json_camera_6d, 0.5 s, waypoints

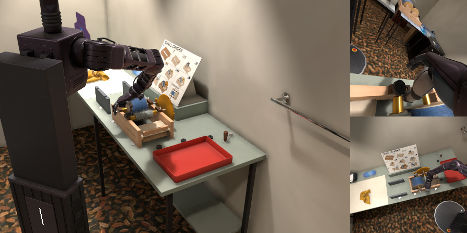R -263 -17 1808, -10 88 46, -100 -9 -4, 61, tips -2 5 102, 20 79 105, 5 79 105, -8 33 55, -18 33 50. Base. Camera 963, 1 -88 -47
{"arm": {"position": [-0.263, -0.017, 1.808], "rotation": [-0.004, 0.466, -0.885, -0.995, -0.089, -0.043], "gripper": 0.061, "thumb": [-0.002, 0.005, 0.102], "index": [0.020, 0.079, 0.105], "middle": [0.005, 0.079, 0.105], "ring": [-0.008, 0.033, 0.055], "little": [-0.018, 0.033, 0.050]}, "base": [0.000, 0.000, 0.000]}

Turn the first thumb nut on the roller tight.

{"arm": {"position": [-0.288, -0.011, 1.795], "rotation": [0.003, 0.463, -0.887, -0.995, -0.086, -0.049], "gripper": 0.066, "thumb": [0.017, 0.000, 0.105], "index": [0.020, 0.079, 0.105], "middle": [0.005, 0.079, 0.105], "ring": [-0.008, 0.033, 0.055], "little": [-0.017, 0.033, 0.050]}, "base": [0.000, 0.000, 0.000]}
